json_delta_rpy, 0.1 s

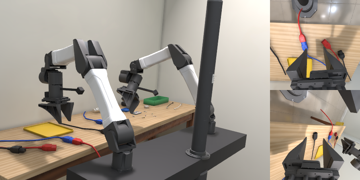R 407 -132 122, -8 62 -78, -22 76 62, 54. L 436 243 117, -8 -1 -100, -24 97 1, 54. Camera -497 936 439, 63 -76 -15, -76 -64 7

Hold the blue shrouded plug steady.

{"right": {"position": {"x": 1.2, "y": 26.4, "z": 5.6}, "rotation": {"roll": 6.0, "pitch": 0.2, "yaw": 2.0}}, "left": {"position": {"x": 12.7, "y": -12.8, "z": -13.9}, "rotation": {"roll": 0.3, "pitch": 0.5, "yaw": 1.3}}}
